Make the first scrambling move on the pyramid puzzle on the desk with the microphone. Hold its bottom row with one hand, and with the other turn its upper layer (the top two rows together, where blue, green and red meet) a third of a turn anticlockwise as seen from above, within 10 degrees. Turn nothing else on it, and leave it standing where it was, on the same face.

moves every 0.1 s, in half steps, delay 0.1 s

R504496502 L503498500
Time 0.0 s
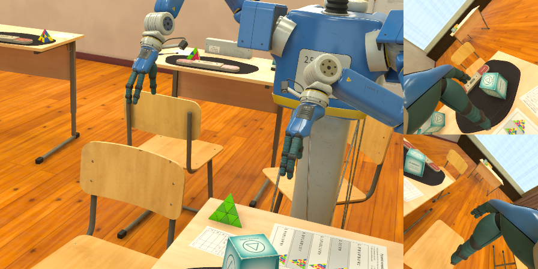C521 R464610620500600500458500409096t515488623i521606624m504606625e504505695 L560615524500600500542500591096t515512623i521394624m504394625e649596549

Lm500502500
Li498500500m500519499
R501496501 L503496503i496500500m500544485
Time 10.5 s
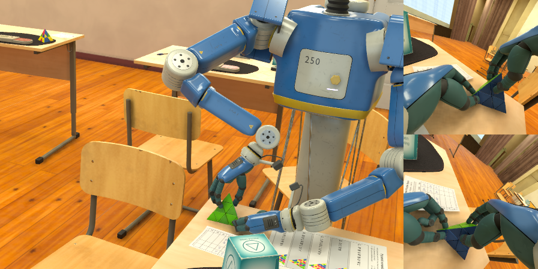C521 R531676585499600500409498459031t516525624i521570625m504571625e487587625 L539685576447547570580500560001t516465624i516443624m506456569e653640593

R504502499501416499500t499500500e472448517
R506502500500416497500t500504500i500496500m500497500
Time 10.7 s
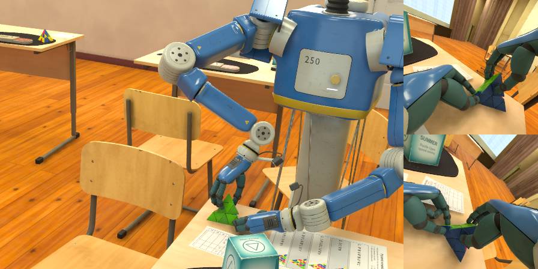C521 R531676585499600500424499435032t515524624i521570625m504571625e485582627 L539685576447547570580500560001t516465624i516443624m506456569e653640593

R506502500500414497500t501507499i500495499m500496499e475446523
R506502503501416499500
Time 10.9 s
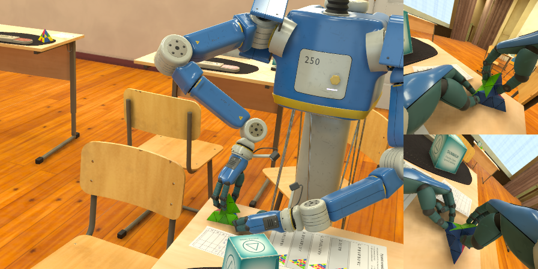C521 R531676584499600499446499416031t514524624i521569625m504571625e482576629 L539685576447547570580500560001t516465624i516443624m506456569e653640593

R506502503501416499500t502505499i500498499e481450523
R507502502501416499500t502504499i500499500m501498500
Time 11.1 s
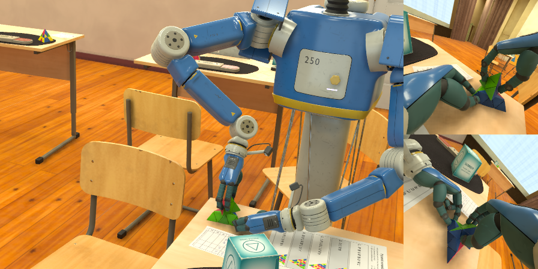C521 R531676584499600499479499402030t514524624i521568625m503570625e480571632 L539685576447547570580500560001t516465624i516443624m506456569e653640593

R507502502501414499500t502503499e490454512
R506502503501416499500
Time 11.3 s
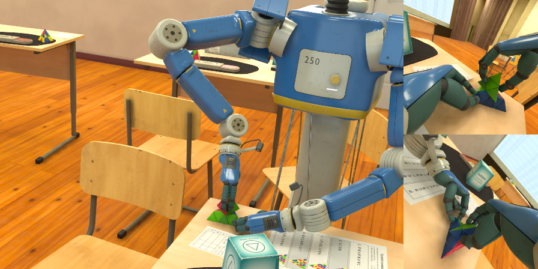C521 R532676584499600499501499400031t514523624i521568625m504570625e478566633 L539685576447547570580500560001t516466624i516443624m506456569e653640593

R506502503501416499500t502505500
R506502503500422497500t502507500i499499500m500498500
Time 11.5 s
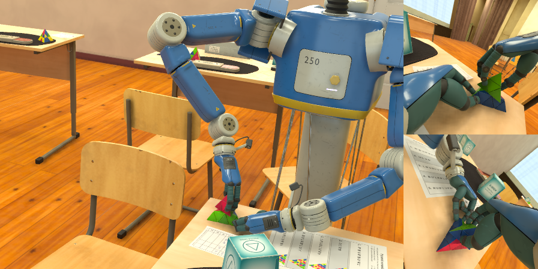C521 R532676584500600499530499405031t514522624i522568625m504569625e478563634 L539685576447547570580500560001t516466624i516443624m506456569e653640593

R506502503499430499500t502508499i499498500
R504502504500446500500t501507499i500499500 Lt499495499m500500501
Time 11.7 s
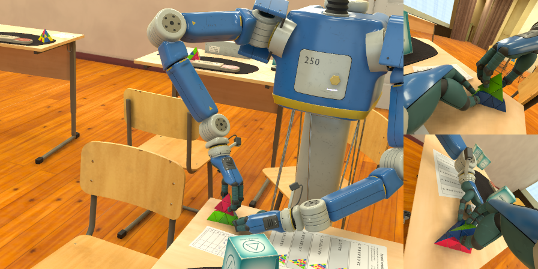C521 R532676585500600499554499416031t514522624i521568625m504569625e478562635 L539685576447547570580500560001t516466624i516443624m506456569e653640593

R504502502501464501500t501506499
R504502502501480499500t501504500i500501500m501499500
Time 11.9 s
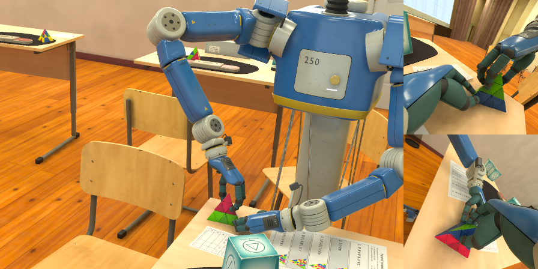C521 R532676585500600499568499427031t514523624i521568625m504569625e478561634 L539685576447547570580500560001t516465624i516443624m506456570e653640593

Rt501503500m501500500
hold
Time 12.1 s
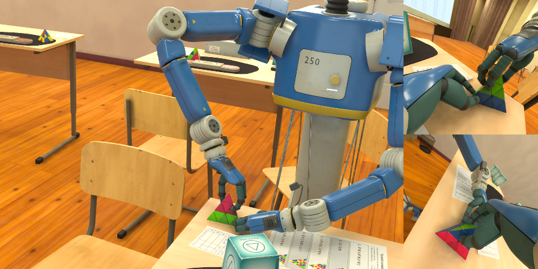C521 R532676585501600499572499430031t515522624i521568625m504569625e478562635 L539685576447547570580500560000t516465624i516443624m506456570e653640593

hold
R504500502t500501500i500504501m500503501 L500498500t499498499i500501500
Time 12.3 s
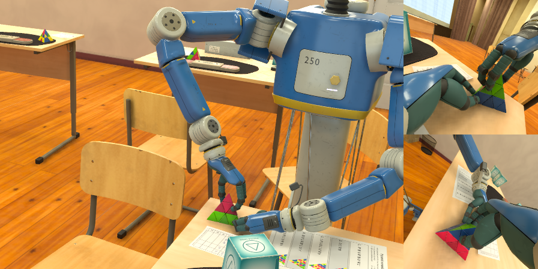C521 R532676585501600499572499430032t515522625i521568625m504569625e478562635 L539685576447547570580500560000t516465624i516443624m506456570e653640593

R504498502t500490501i500513502m500512501 Lt501500500i500501500
R503496500t500479501i500524501m500523501 L501496499t500502500i500498500
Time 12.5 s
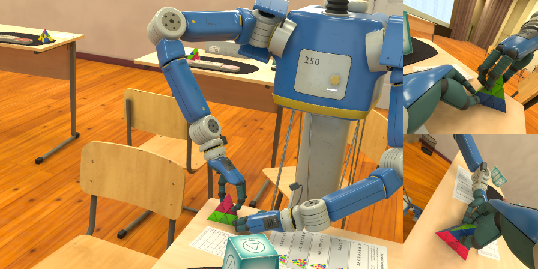C521 R532676585501600500572499431038t515520625i521573626m504573626e478562635 L539685576447547570580500560001t516466624i516443624m506456570e653640593

R503492500t500477500i500524500m500522500 L504494496t500504500i500495500
R503478500i500515499m500516499 L510486490t499511500i499487500m500500501
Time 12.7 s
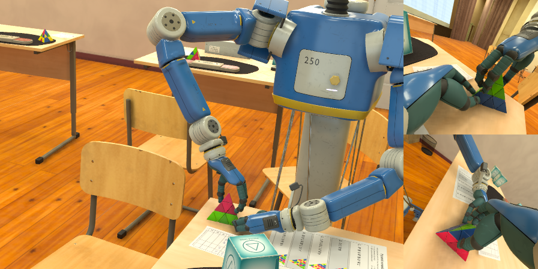C521 R532676585501600500572499431071t515504626i521591627m504590626e478561635 L539685575447547571580500560004t516467624i516442624m506456570e654640593

R503462500i500506499 L516478482t499522500i499476501m500500502
R503440500 L524464473t499525500i499474501m500500502
